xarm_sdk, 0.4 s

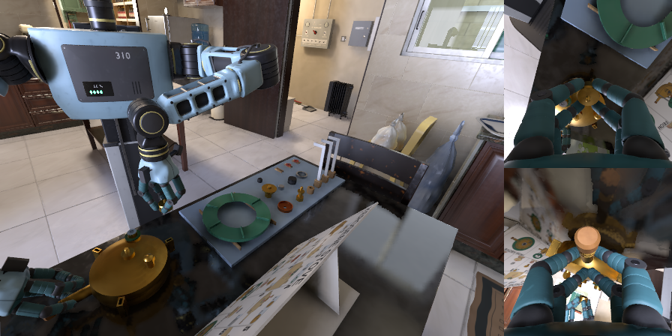R 495 -131 818, -5 78 -63, -88 -33 -34, 14, tips 18 -16 130, 19 14 130, -19 5 131, -19 -5 131. L 401 75 924, -1 1 -100, 69 73 0, 10, tips 19 13 130, 19 -13 130, -19 -13 130, -19 13 129. Base. Camera 892 77 1302, -78 37 -51, 40 92 5
right.set_servo_cartesian([495.2, -131.3, 818.0, -151.7, 44.5, -48.6])
right.set_gripper_position(110)
right.move_thumb(17.9, -16.2, 130.3)
right.move_index(18.6, 14.5, 130.2)
right.move_middle(-18.6, 5.1, 130.7)
right.move_ring(-18.6, -5.2, 130.8)
left.set_servo_cartesian([401.1, 74.9, 924.2, 179.8, -0.9, 136.7])
left.set_gripper_position(75)
left.move_thumb(18.7, 13.3, 129.8)
left.move_index(18.6, -12.8, 129.9)
left.move_middle(-18.6, -12.5, 130.0)
left.move_ring(-18.6, 13.3, 129.4)
base.move(0.0, 0.0, 0.0)

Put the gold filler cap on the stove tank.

right.set_servo_cartesian([495.2, -131.9, 818.1, -151.7, 44.5, -48.5])
right.set_gripper_position(0)
right.move_thumb(17.5, -3.2, 125.3)
right.move_index(22.6, -6.5, 120.2)
right.move_middle(-18.6, -16.6, 118.5)
right.move_ring(-18.6, 16.6, 118.6)
left.set_servo_cartesian([404.2, -11.5, 899.2, 179.8, -0.3, 139.6])
left.set_gripper_position(0)
left.move_thumb(18.5, 8.3, 128.1)
left.move_index(18.6, -5.6, 126.6)
left.move_middle(-18.6, -4.2, 127.0)
left.move_ring(-18.6, 5.3, 126.6)
base.move(-0.1, -0.1, 0.0)
